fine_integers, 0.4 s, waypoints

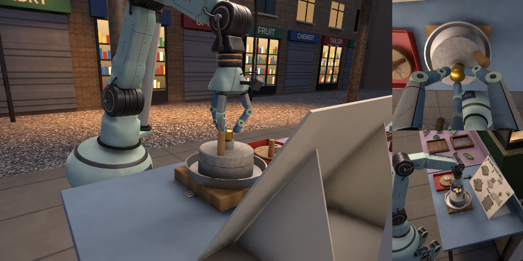R 412 -131 975, 0 0 -100, -86 -50 -1, 31, tips 0 -24 147, 20 12 147, -21 12 147. Base. Camera 593 -703 1118, -41 88 -24, 90 43 1
41152,-13139,97542,-27200,15603,-31,3099,0,-2361,14651,2002,1184,14655,-2061,1153,14699,0,0,0

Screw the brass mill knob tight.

41143,-13142,97692,-31307,1877,-1,3409,0,-2497,14643,2140,1304,14644,-2194,1256,14691,-7,-5,-1
